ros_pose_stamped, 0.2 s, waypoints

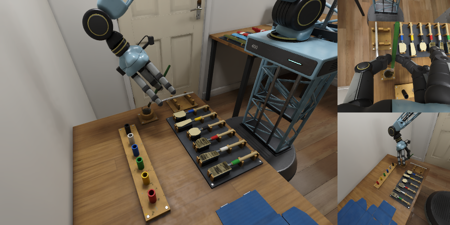R 683 -17 158, -56 14 -82, 10 99 10, 3, tips 0 -16 174, 30 99 175, 0 11 177, -30 99 175. Camera 861 539 495, -28 -72 -64, -92 40 -4
pose: {position: {x: 0.6832, y: -0.0168, z: 0.1576}, orientation: {x: -0.033, y: -0.952, z: -0.065, w: 0.297}}
gripper: {position: 0.0034}
thumb: {thumb_x: 0.0000, thumb_y: -0.0156, thumb_z: 0.1744}
index: {index_x: 0.0303, index_y: 0.0994, index_z: 0.1749}
middle: {middle_x: 0.0000, middle_y: 0.0112, middle_z: 0.1770}
ring: {ring_x: -0.0303, ring_y: 0.0994, ring_z: 0.1749}

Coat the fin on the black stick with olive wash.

pose: {position: {x: 0.6389, y: 0.0632, z: 0.1567}, orientation: {x: -0.038, y: -0.953, z: -0.060, w: 0.294}}
gripper: {position: 0.0000}
thumb: {thumb_x: 0.0000, thumb_y: 0.0052, thumb_z: 0.1646}
index: {index_x: 0.0303, index_y: 0.0992, index_z: 0.1750}
middle: {middle_x: 0.0000, middle_y: -0.0190, middle_z: 0.1609}
ring: {ring_x: -0.0303, ring_y: 0.0992, ring_z: 0.1750}
